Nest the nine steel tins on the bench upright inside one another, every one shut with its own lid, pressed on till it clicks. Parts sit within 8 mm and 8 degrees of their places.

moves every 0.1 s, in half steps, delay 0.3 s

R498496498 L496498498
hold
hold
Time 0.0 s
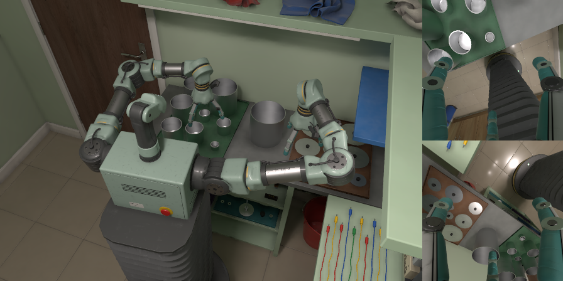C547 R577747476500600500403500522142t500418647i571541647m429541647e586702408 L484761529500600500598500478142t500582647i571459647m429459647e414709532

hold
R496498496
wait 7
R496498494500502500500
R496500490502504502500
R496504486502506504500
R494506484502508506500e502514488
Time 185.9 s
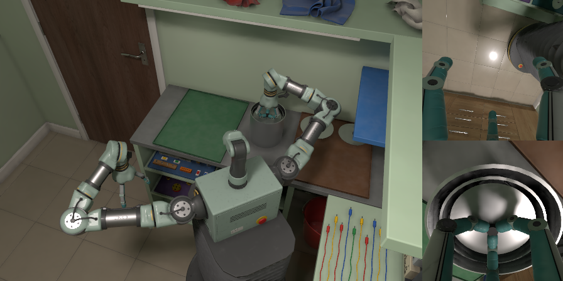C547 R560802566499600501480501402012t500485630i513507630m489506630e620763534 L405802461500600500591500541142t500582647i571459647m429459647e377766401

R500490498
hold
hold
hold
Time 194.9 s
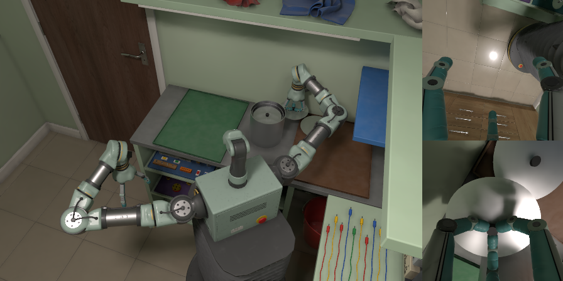C547 R597812592500600500480500402012t500485631i512507631m488507631e627768529 L405802461500600500591500541142t500582647i571459647m429459647e377766401

R470388472e476424496
R440416453e484436490
R411442437e488452492
R391466425
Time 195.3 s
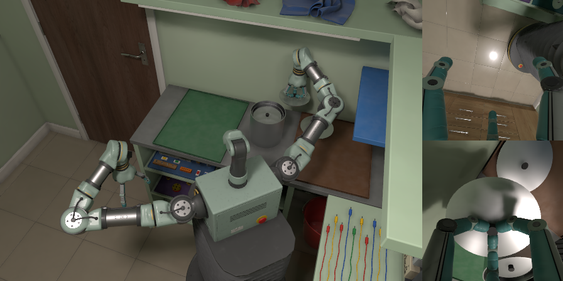C547 R596791593500600500480500402012t500485631i512507631m488507631e621757532 L405802461500600500591500541142t500582647i571459647m429459647e377766401

R379486419
R379506415
R385522413
R401532417
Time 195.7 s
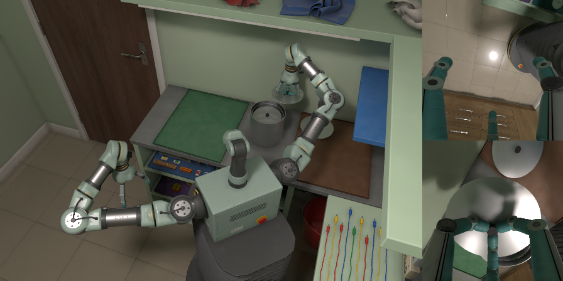C547 R582782584500600501481501402012t500485631i512507631m488507631e620749530 L405802461500600500591500541142t500582647i571459647m429459647e377766401

R423534427
R448528446
hold
hold
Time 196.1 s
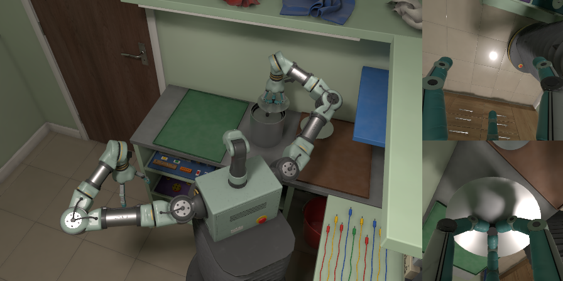C547 R565785572501600501481501402012t500485631i512507631m488507631e618751532 L405802461500600500591500541142t500582647i571459647m429459647e377766401

hold
hold
hold
R500510498
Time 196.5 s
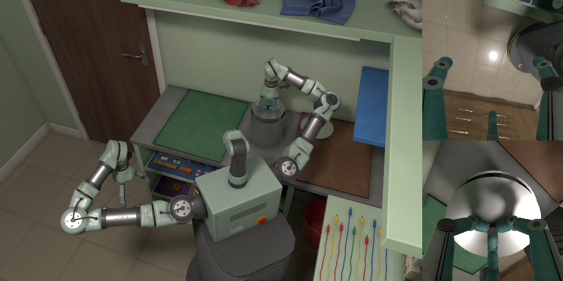C547 R560788566500600500480500402012t500485631i512507631m488507631e617753534 L405802461500600500591500541142t500582647i571459647m429459647e377766401

R500524498
R500538498
R502544498
R502544498
R502538498t500513490i484490488m517491488
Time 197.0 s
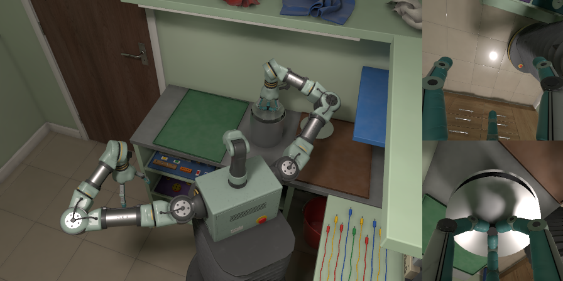C547 R560790566500600500480500402012t500485631i512507631m488507631e617754534 L405802461500600500591500541142t500582647i571459647m429459647e377766401

R500532498
R500528498
R500524498
R502522498498500500500
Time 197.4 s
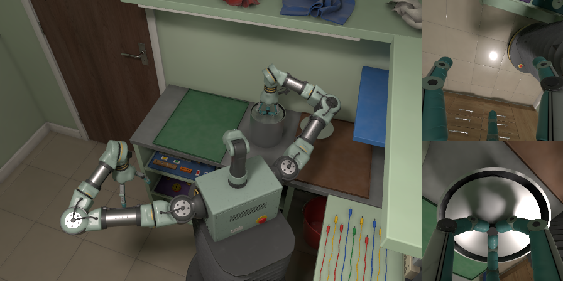C547 R560797566500600500480500402012t500486631i512507631m489507631e619759534 L405802461500600500591500541142t500582647i571459647m429459647e377766401

Rt500512492i483491487m516491487
hold
hold
hold
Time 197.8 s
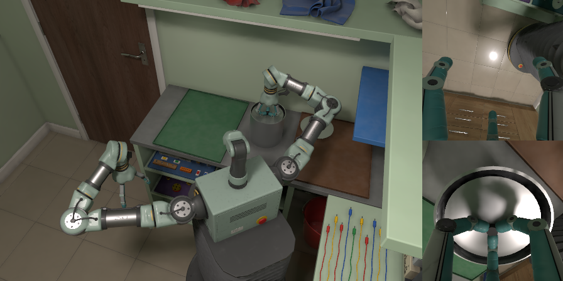C547 R560798566499600501480501402012t500485630i512507630m489507630e619760534 L405802461500600500591500541142t500582647i571459647m429459647e377766401

R502506500
R502494500
R502490500
hold
R500492498
hold
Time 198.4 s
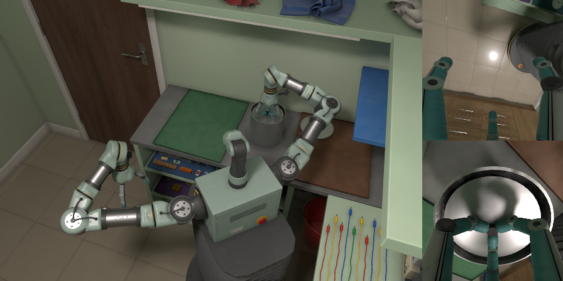C547 R560798566500600500480500402012t500485630i512507630m489507630e619760534 L405802461500600500591500541142t500582647i571459647m429459647e377766401

hold
Rt500509494i487492490m513492490
Rt500503498i495497497m505497497
Rt500499500i501500500m500501500
Rt500498500i501501500m499501500
Rt500497499i502501499m498501499
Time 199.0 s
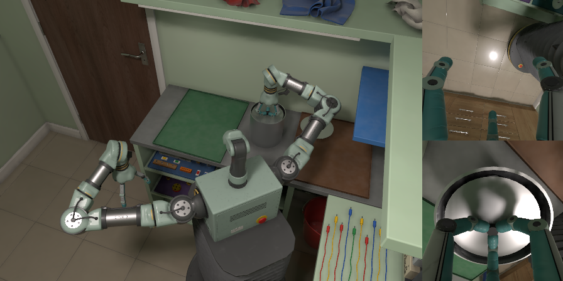C547 R560798566500600500480500402012t500485630i512507630m489507631e619759534 L405802461500600500591500541142t500582647i571459647m429459647e377766401

Rt500497499i502502499m497501499
Ri502501499m497501499
Rm498501500
Rt500499501i502501501m497502501
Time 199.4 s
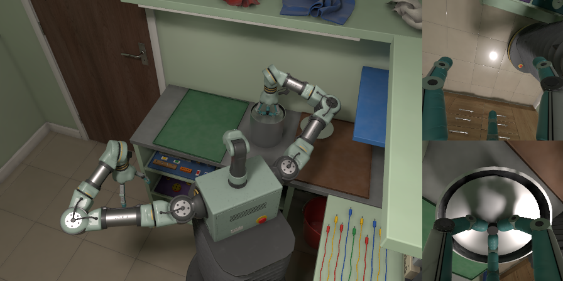C547 R560797566500600500480500402018t500482631i515509631m487509631e619759534 L405802461500600500591500541142t500582647i571459647m429459647e377766401

Rt500498502
R502492498i502501502m497501502
R502474498
R502452500
R506440510
R514440528
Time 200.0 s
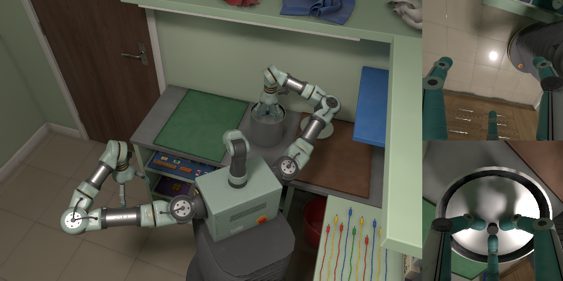C547 R560797566500600500480500402025t500479632i518510632m483511631e619759534 L405802461500600500591500541142t500582647i571459647m429459647e377766401

R529446560
R547456592
R561474617
R569494627
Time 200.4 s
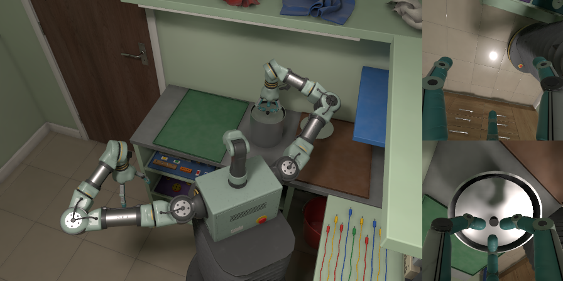C547 R560790568500600500480500402027t500479632i519511632m481511632e617754534 L405802461500600500591500541142t500582647i571459647m429459647e377766401

R569526617
R567558601
R563594575
R560620551
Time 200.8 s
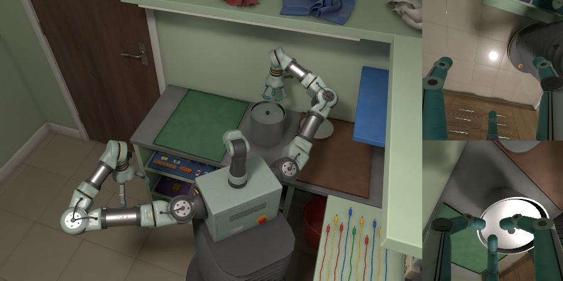C547 R568785584499600499480499402027t500479632i519511632m481511632e613749535 L405802461500600500591500541142t500582647i571459647m429459647e377766401

R560634525
R562638503
R570634483
R580624469
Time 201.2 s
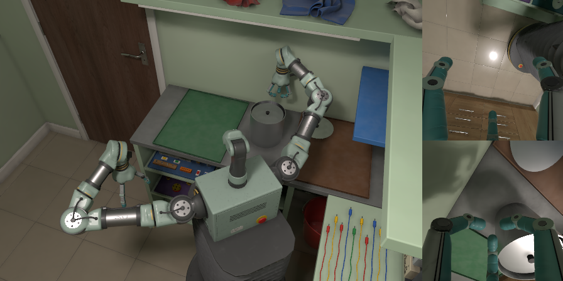C547 R578796598500600499480499402027t500479632i519511632m481511632e611755538 L405802461500600500591500541142t500582647i571459647m429459647e377766401

R596604455
R612582447
R627552441
R635528437
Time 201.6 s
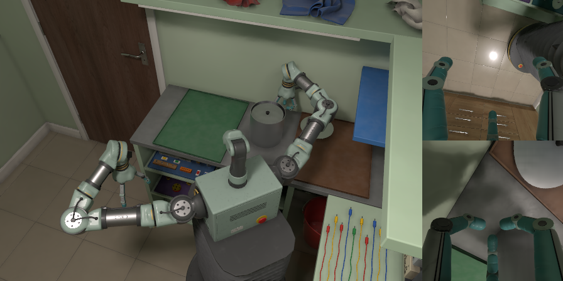C547 R588818597500600499480499402027t500479632i519511632m481511632e620767535 L405802461500600500591500541142t500582647i571459647m429459647e377766401

R639506437
R637494439
R618488447
R594488457
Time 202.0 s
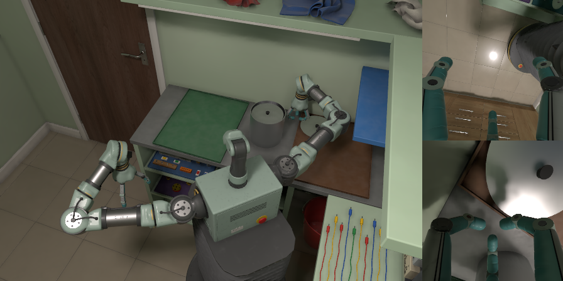C547 R606829589500600500480500402027t500479632i519511632m481511632e633773524 L405802461500600500591500541142t500582647i571459647m429459647e377766401

R558490473
hold
hold
hold
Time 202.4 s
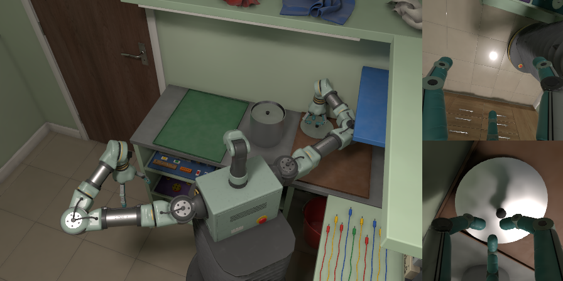C547 R626828581499600500480500402027t500479632i519511632m481511632e642775512 L406802461500600500591500541142t500582647i571459647m429459647e377766401

hold
hold
R500514498
R500530498
R500538498
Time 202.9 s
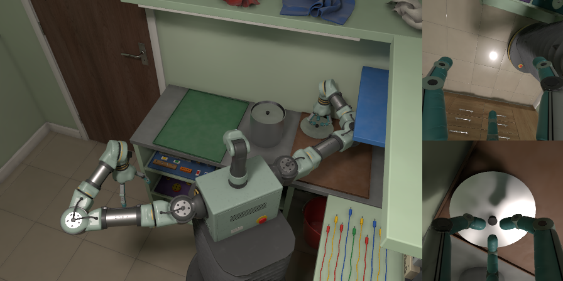C547 R630828579500600500480500402027t500479632i519511632m481511632e643775510 L405802461500600500591500541142t500582647i571459647m429459647e377766401

R500534498t500505500i497498500m504498500
R500522498i496498500
R500512498t500505500i496498500m504498500
Rt500504500i496498500m504498500
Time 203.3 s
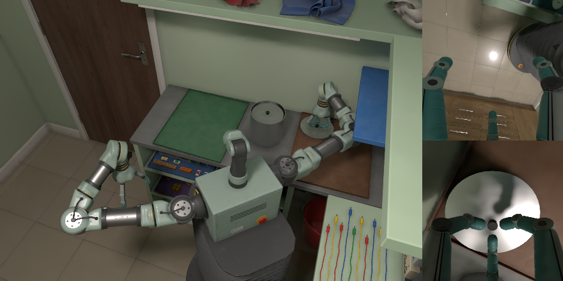C547 R630832579500600500480500402027t500479632i519511632m481511633e643776510 L405802461500600500591500541142t500582647i571459647m429459647e377766401

Ri496497500m504498500
Rt500498500i496498500m502499500
Rt500502498i496498497m504498497
Rt500508494i489494491m511494491
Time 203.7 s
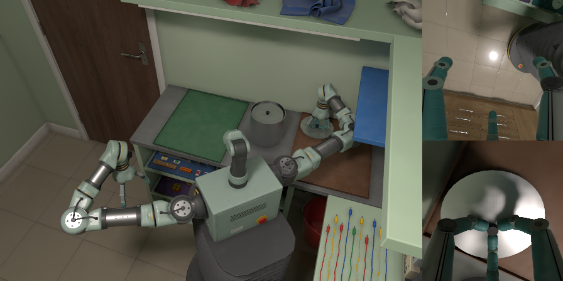C547 R630834579500600500480500402016t500484633i514508633m486508633e643776510 L405802461500600500591500541142t500582647i571459647m429459647e377766401

Rt500514491i483490485m518490485
R498486498t500514491i482490485m518489485
R496462498i483490486
R482446502m516490487
R462440508i484490487
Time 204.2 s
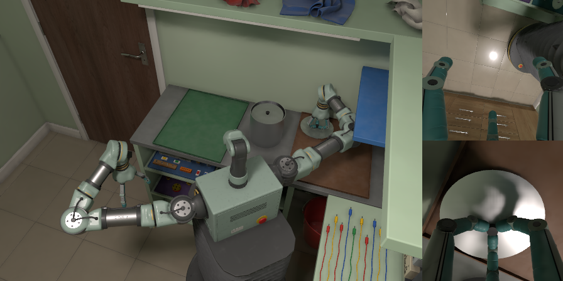C547 R630835579500600500480500402013t500485631i512507631m488507631e643776510 L405802461500600500591500541142t500582647i571459647m429459647e377766401

R432454515
R402476525
R382490533
R376494537
